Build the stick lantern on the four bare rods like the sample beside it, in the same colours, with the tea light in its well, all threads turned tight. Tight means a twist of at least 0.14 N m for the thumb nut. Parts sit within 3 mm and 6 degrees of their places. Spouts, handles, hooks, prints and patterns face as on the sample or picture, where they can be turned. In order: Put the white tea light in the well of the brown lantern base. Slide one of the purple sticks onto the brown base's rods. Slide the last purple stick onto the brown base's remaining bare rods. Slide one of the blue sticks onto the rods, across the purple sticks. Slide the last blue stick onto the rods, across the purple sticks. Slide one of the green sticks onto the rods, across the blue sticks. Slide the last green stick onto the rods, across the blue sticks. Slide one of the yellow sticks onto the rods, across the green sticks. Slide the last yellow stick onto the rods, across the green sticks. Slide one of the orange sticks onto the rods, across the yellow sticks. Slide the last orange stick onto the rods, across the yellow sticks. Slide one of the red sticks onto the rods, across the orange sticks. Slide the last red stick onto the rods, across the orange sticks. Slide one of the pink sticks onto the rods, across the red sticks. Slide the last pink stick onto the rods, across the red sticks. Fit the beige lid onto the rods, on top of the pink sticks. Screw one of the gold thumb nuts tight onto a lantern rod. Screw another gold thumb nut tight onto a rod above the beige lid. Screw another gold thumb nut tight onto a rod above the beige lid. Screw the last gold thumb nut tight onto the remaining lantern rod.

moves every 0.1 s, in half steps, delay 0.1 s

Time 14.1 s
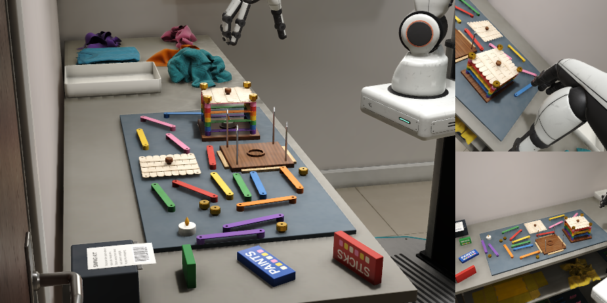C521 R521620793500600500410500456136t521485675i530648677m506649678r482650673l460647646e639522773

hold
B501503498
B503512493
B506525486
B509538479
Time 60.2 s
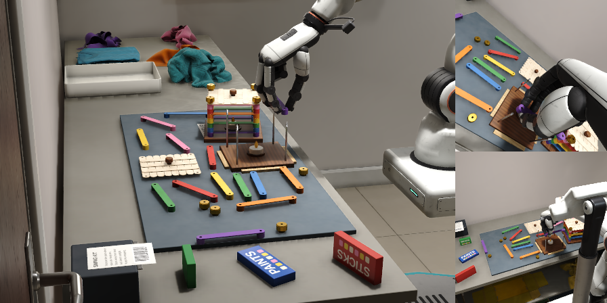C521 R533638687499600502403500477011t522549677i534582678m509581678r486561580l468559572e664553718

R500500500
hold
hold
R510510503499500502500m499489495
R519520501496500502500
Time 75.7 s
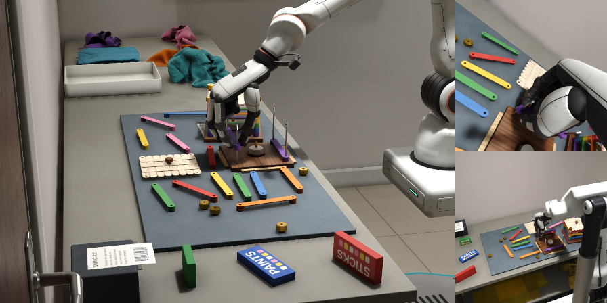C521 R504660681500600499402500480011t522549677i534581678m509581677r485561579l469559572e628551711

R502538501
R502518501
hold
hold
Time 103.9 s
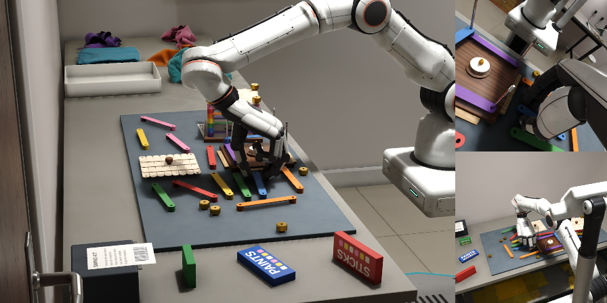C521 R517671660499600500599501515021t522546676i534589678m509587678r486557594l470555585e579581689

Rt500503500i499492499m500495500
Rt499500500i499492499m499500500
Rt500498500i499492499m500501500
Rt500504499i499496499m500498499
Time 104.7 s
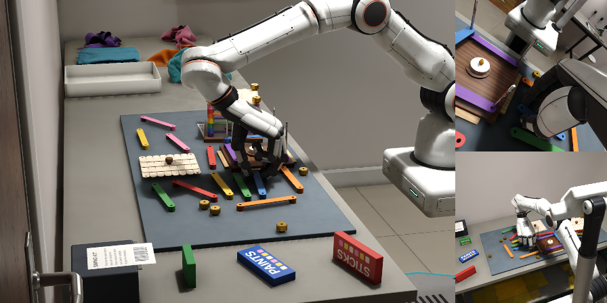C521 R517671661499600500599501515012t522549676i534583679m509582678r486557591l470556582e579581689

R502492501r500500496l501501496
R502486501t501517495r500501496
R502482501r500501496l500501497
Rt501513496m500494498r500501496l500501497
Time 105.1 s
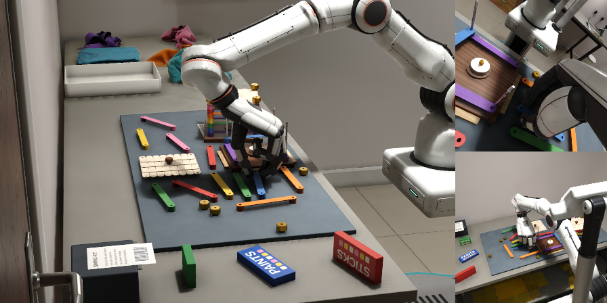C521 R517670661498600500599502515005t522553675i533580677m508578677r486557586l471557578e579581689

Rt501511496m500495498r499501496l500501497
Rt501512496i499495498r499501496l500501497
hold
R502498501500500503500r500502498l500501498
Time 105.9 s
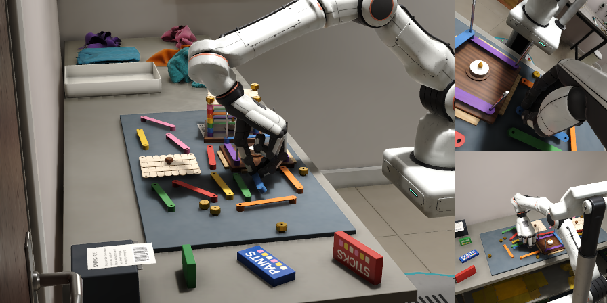C521 R517669660490600502598509515000t522556675i532577676m509576676r486560580l469559572e584576689

R510500500503500520500
R507498500502500514500
hold
R503498502500500503500
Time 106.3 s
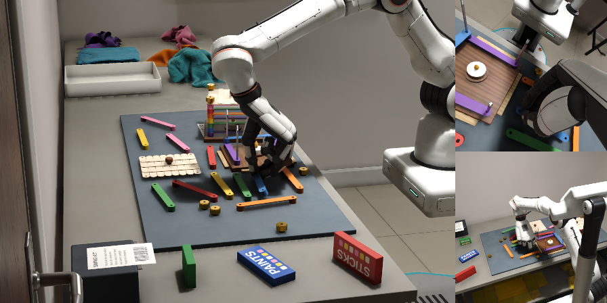C521 R518670660475597505596524516000t522556675i532577676m509576676r486560580l469559572e592569690

hold
hold
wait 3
R502496504
hold
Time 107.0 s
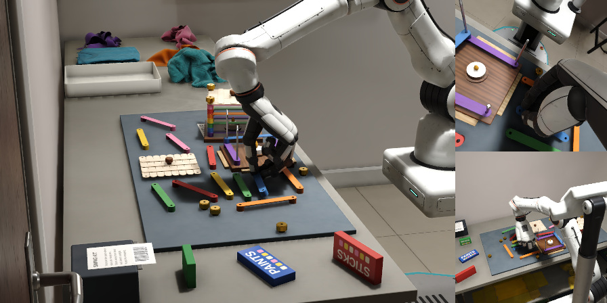C521 R519670660474596505596525516000t522556675i532577676m509576676r486560580l469559572e593569690

hold
hold
Rt501506498i500498500m500497499
Rt501500500i500499500m500499500
Rt500499500i500501500m500501500
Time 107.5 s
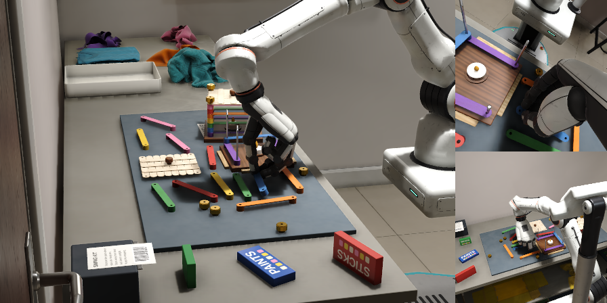C521 R519669660474596505596525516000t522556675i532577676m509576676r486560580l469559572e593568690

Rt500498500i500502500m500502500
Rt499498500i500503500m500503500
Rt499492501i500509501m500510501r500500504l500498504
Rt499491501i501509501m500510501r500498505
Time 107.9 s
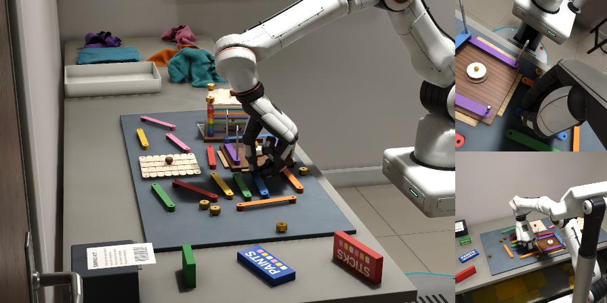C521 R519669660474596505596525516003t522554675i533579676m509578676r486560580l469559572e593568690

Rt500492501m500508501r500496506l501497508
Ri501504501m500504501r500498508l501498506
Rt500498501l501500505
R499498502500500497500r500501505l500500504
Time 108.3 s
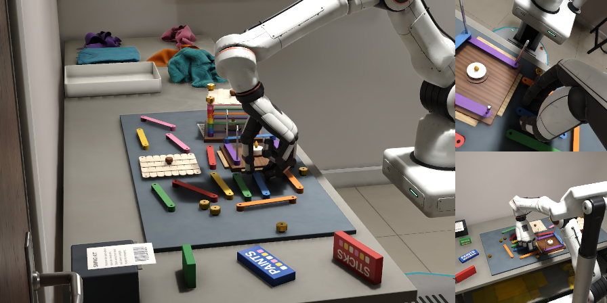C521 R519669660474596505596525516022t521545676i534588678m509588677r486557587l469556580e593568690

R499494502498500489500t500499500r500500503
R498490503496498482500r500500503
R495488504493498475500l501500501
R494488505493500472500
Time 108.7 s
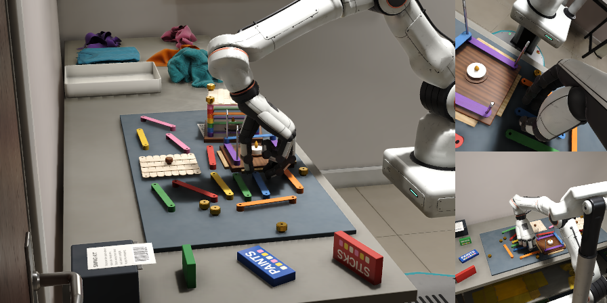C521 R519668660481598504597518516024t521544676i534589678m509589678r486557593l469556584e589571690

R495492504495502476500
R499494502498502486500
R502498501499500494500
R502498501
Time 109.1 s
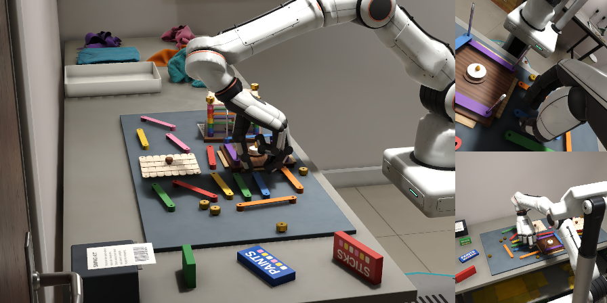C521 R518667660497600499599503515025t521543676i534589678m509589678r486557594l470556584e581578689

hold
hold
R497510500500498500500t500499500i500502500m500502500
R493520500502494501500
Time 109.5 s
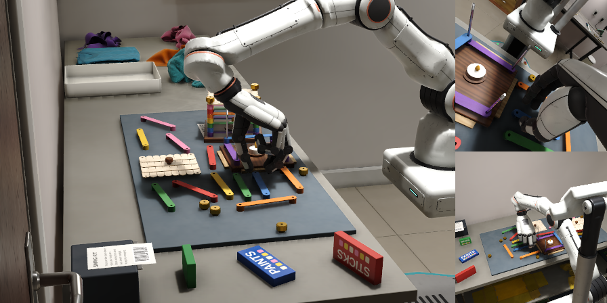C521 R518667660498600499599502516025t521543676i534589678m509589678r486557594l470556584e581579689

R494524501
R499518502
R500510503
hold
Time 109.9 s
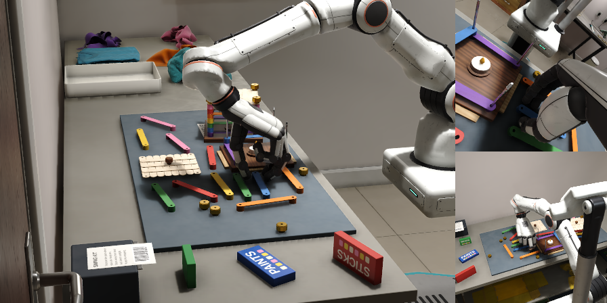C521 R517672660498600500598502518027t521542676i534591678m509591678r486557594l470556584e579581688

hold
Rt500502500i500497500m500498500
Rt500504500i500495500m500496500
Rm500496500
Rt500504500i500494499m500496500
Rt500503500i500493499m500496500
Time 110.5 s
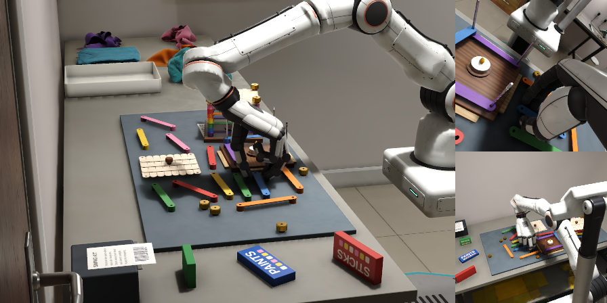C521 R517671660498600500598502518022t521546676i534590679m509588678r486557594l470556584e579581688

Rt500503500i500493499m500496500
Rt500503500m500496500
Rt500500501i499494500m500495500
Rt500499500i499494500m500501500
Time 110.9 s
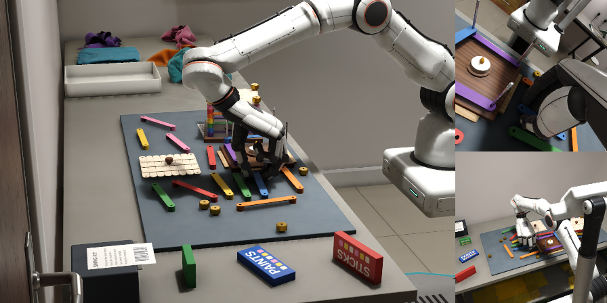C521 R517671660498600500598502518015t522548676i535585678m509584678r486557594l470556584e579581688

Rt500504499i499497499m500499499r500500499
Rt501513496i499495497m500496498r500500496l500500497
Rt502519494i498493496m499492496
Rt502518494i498491497m499491496r500500496l501501496
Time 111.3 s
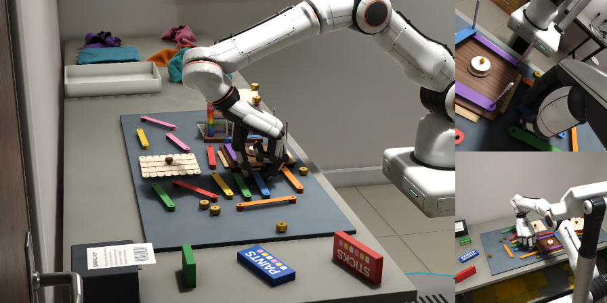C521 R517671660498600500598502518013t521549676i534584678m509583678r486557593l470556584e579581688

Ri498490497m499490496r500500496l501501496
Rt501516495r500500496
Rr500501496l500501497
Rm500491496r499501496l500501497
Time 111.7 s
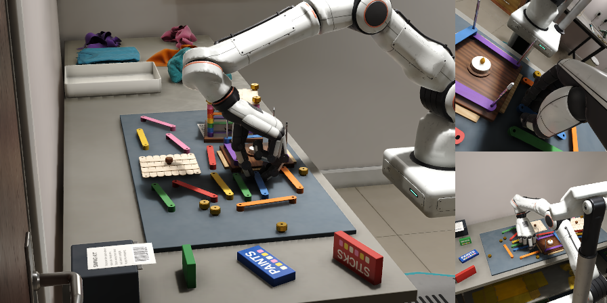C521 R517672660498600500598502518011t522551676i534584678m508583678r486557587l470557578e579581688

Rt501515495i499491497r499501496l500501497
R500496500t500513496i499492498m500493497r499501496l500501497
R500492500t500511497i499493498r500501497l500501497
R502488501t500511497i499494498m499494498r500502497
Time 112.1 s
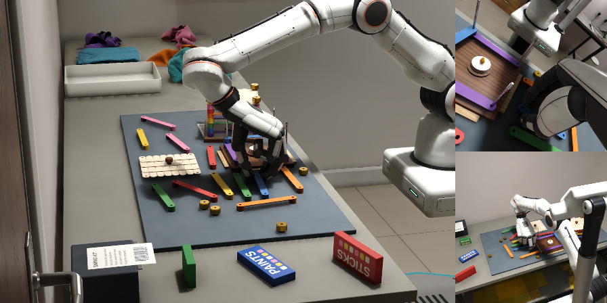C521 R517671660498600500598502518011t522550676i534583678m509583678r486558583l469558575e579581688

R502484504t501510497i499495498
R500488503r499502499
R502494501t501510497i499496499r499502499
Rm500495498
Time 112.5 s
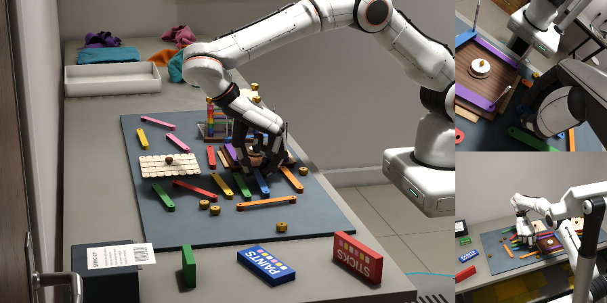C521 R517669660498600500598502518012t521549676i534583678m508583678r486560580l469559573e580580688

hold
R500496503
R499484504498494499500t500509498
R500470507498486499500
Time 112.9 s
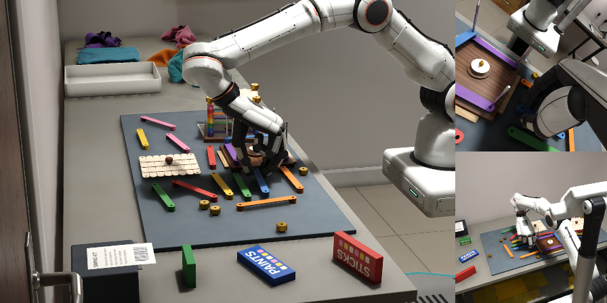C521 R517669660498600500598502518012t521549676i534583678m509583678r485561580l469559573e580580688

R498454513500472500500
R494442518501458498500i499497499
R492434524500446497500
R491434526500440497500
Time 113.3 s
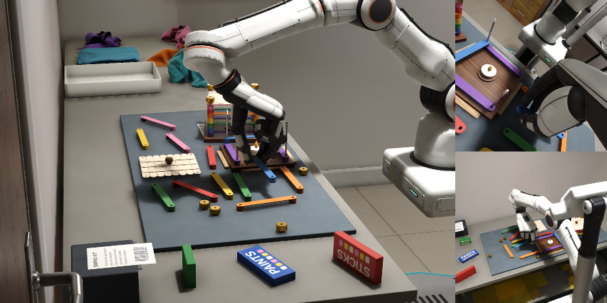C521 R516660663499600499593502538012t521549677i534583678m509582678r485561580l469559573e582579688

R492432529501436498500
R492434529501434498500
R490442530500430500500
R490454530500430500500
